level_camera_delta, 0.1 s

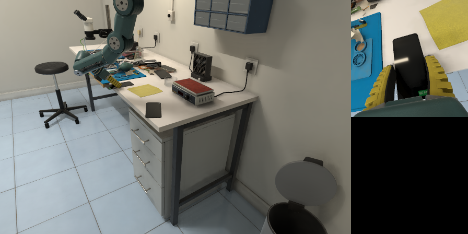R -329 456 1200, 58 71 40, 56 0 -83, 64. Base. Camera 1218, 2 49 87, 100 -3 0

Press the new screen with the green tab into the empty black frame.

R496503492499500500498 B500500500
